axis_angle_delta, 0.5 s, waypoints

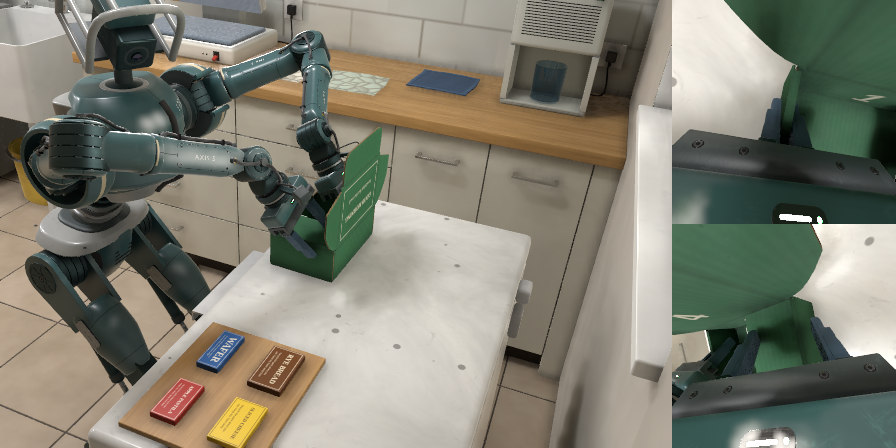R 528 -75 86, 51 36 -79, -2 -90 -43, 67. L 538 123 34, 55 -2 -83, -3 -100 0, 9. Base. Camera 959 -1081 748, -32 81 -50, 92 39 5

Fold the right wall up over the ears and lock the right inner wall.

right position: -0.1 0.1 -2.6; rotation: -0.99 -0.13 -0.04 19.1; gripper: 4.2
left position: 0.0 0.0 0.0; rotation: 0.88 0.05 -0.47 0.6; gripper: 0.9
base: 0.0 0.0 0.0
